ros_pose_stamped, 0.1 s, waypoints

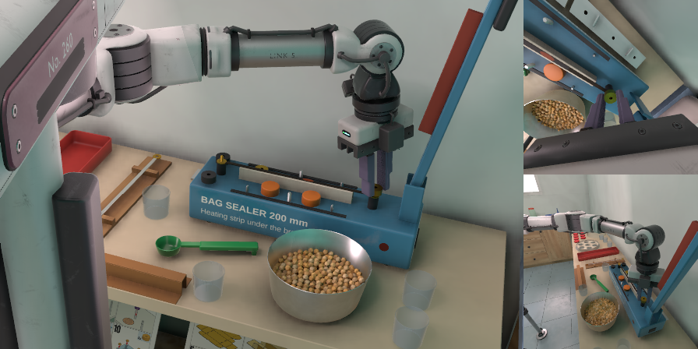R 673 -486 113, -4 -14 -99, 59 -81 9, 21. Base. Camera -300 -310 710, 85 0 -52, 4 -100 7
pose: {position: {x: 0.6731, y: -0.4858, z: 0.1132}, orientation: {x: 0.949, y: 0.306, z: -0.039, w: 0.060}}
gripper: {position: 0.0206}
base: {forward: 0.0000, left: 0.0000, turn_left: 0.000}

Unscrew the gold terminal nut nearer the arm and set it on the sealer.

pose: {position: {x: 0.6731, y: -0.4855, z: 0.1130}, orientation: {x: 0.920, y: 0.384, z: -0.042, w: 0.059}}
gripper: {position: 0.0286}
base: {forward: -0.0001, left: -0.0003, turn_left: 0.000}
